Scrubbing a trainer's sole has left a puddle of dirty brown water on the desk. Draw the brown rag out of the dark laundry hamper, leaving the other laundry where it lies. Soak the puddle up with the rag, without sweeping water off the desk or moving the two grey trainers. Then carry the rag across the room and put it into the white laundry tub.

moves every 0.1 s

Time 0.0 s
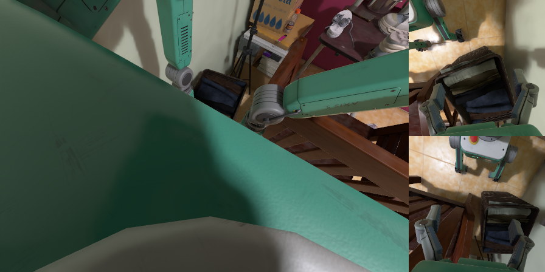C569 R537625296500600500417500556116e596515271 L477648344500600500417500556116e482509347 E534569

R500499499 L500498499
B499498495
B495493481
B490487464
B486481449
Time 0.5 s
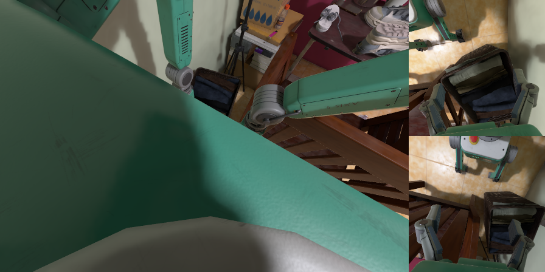C569 R538625296500600499417501556116e596515272 L478648344501600499417501556116e481508347 E534569

B484477439
B483476435
B484478438
B486482446
B489487460
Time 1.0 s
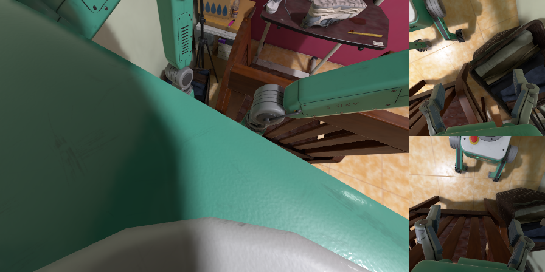C569 R536625297500600500417500556116e594516274 L476647345500600500417500556116e479509348 E534569

B494494478
hold
hold
hold
hold
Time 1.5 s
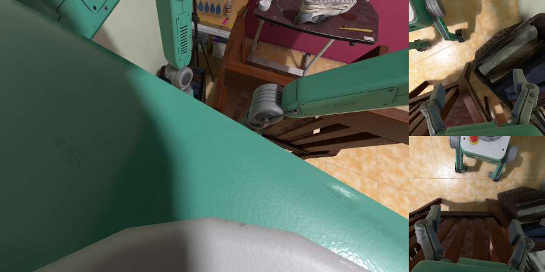C569 R536625297500600500417500556116e596516271 L477648345500600500417500556116e481509347 E534569

hold
hold
hold
hold
hold
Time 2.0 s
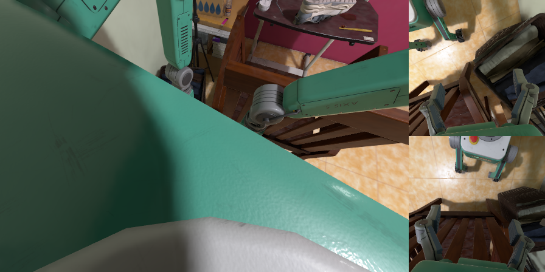C569 R537625296500600500417500556116e596516271 L477648344500600500417500556116e481509347 E534569

hold
E504490
E514465
E526437
E534419
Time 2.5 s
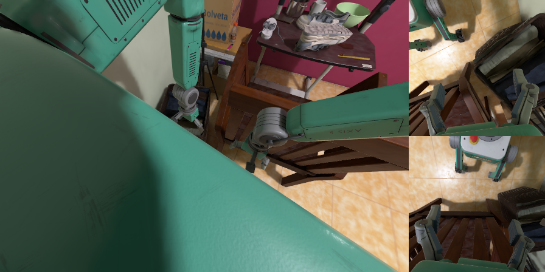C560 R540627291500600500421500561116e598518262 L484650343500600500421500561116e489511346 E538560

E532424
E522449
hold
hold
hold
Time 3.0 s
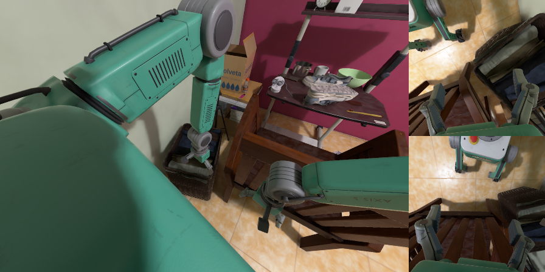C547 R546631284500600500427500569116e600522249 L494654341500600500427500568116e499515343 E543547

hold
hold
hold
hold
L498498499 B500500499
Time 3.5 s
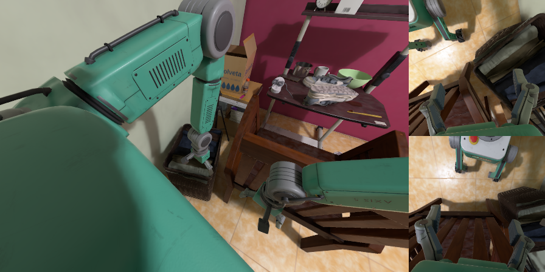C547 R546631284500600500427500569116e600522249 L494654341500600500427500568116e499515343 E543547

L496498498500499500500 B501500496
L494498498 B501500494
L493499498500498500500 B501500492
L490499497500498500500 B502500489
L488498497500497500500 B503501487
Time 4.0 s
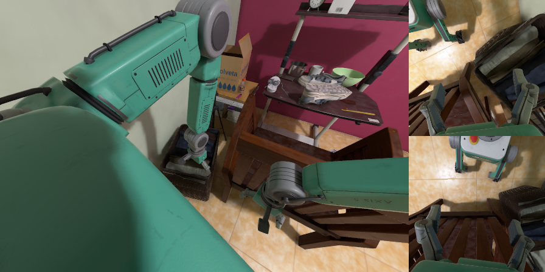C547 R546631284500600500427500569116e600522250 L491654340500600499425501566116e497515344 E543547

L487498497501497500500 B503501485
L484498496500496500500 B502501483
L483498495500496500500 B503501481
L482498495500496500500 B503501480
L481499495500496500500 B504501479
